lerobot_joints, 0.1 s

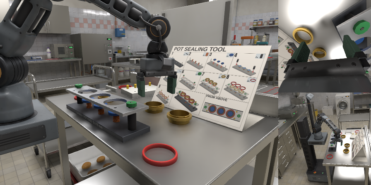R joints 41 30 90 0 60 68, 436 -324 129, -1 0 -100, -95 32 1, 94. Torso joints 519. Base. Camera 24 -754 273, 60 76 -24, 78 -62 -1
{"j1.pos": 40.7, "j2.pos": 30.3, "j3.pos": 89.9, "j4.pos": -0.2, "j5.pos": 60.3, "j6.pos": 68.0, "grip.pos": 100, "t1.pos": 519.2, "forward.pos": 0.0, "left.pos": 0.0, "turn_left.pos": 0.0}

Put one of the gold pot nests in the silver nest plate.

{"j1.pos": 38.7, "j2.pos": 37.2, "j3.pos": 81.9, "j4.pos": 0.5, "j5.pos": 61.4, "j6.pos": 55.2, "grip.pos": 100, "t1.pos": 519.2, "forward.pos": 0.0, "left.pos": 0.0, "turn_left.pos": 0.0}
